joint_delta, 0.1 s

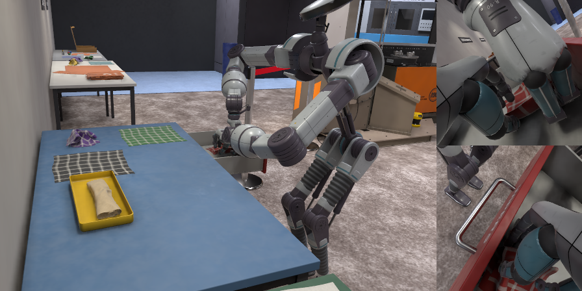R joints 102 78 -117 136 58 -57 -25, 364 -323 755, 4 -47 -88, 1 88 -47, 29, tips 22 33 153, 29 82 154, 6 83 154. L joints 82 18 -98 104 45 -16 8, 448 -317 760, 1 -47 -88, 0 88 -47, 28, tips 22 -33 153, 30 -82 154, 6 -82 154. Torso joints 452. Base. Camera 1196 1431 1433, -37 -87 -33, -93 38 4

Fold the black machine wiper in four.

R498492502502496497511499t500500500m500500500 L503507498506502502499501t500500500i500499500m500500500 B500500500
